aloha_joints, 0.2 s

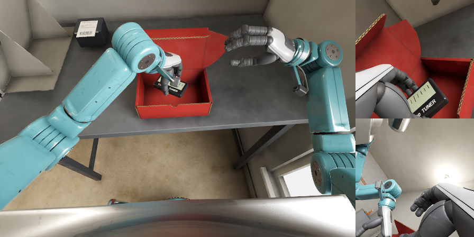R joints 30 24 0 90 124 -80 -78, 470 -154 1086, 18 90 -40, -11 43 90, 47, tips 15 16 124, 21 78 125, 4 78 125. L joints 50 10 -48 106 25 -91 29, 492 3 961, 0 0 -100, -88 48 1, 52, tips 15 -13 124, 21 -79 125, 4 -80 125. Torso joints 329. Base. Camera 128 -3 1368, 50 -2 -86, -4 -100 0
[0.867, 0.183, -0.835, 1.841, 0.441, -1.593, 0.500, 0.54, 0.015, -0.013, 0.124, 0.021, -0.079, 0.125, 0.004, -0.080, 0.125, 0.516, 0.420, 0.000, 1.578, 2.160, -1.404, -1.359, 0.49, 0.015, 0.016, 0.124, 0.021, 0.078, 0.125, 0.004, 0.078, 0.125, 0.329, 0.000, 0.000, 0.000]

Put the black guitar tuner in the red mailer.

[0.848, 0.183, -0.874, 1.721, 0.422, -1.442, 0.473, 0.39, 0.015, -0.023, 0.123, 0.021, -0.072, 0.125, 0.004, -0.077, 0.124, 0.516, 0.420, 0.000, 1.579, 2.161, -1.404, -1.358, 0.49, 0.015, 0.016, 0.124, 0.021, 0.078, 0.126, 0.005, 0.077, 0.125, 0.329, 0.000, 0.000, 0.000]
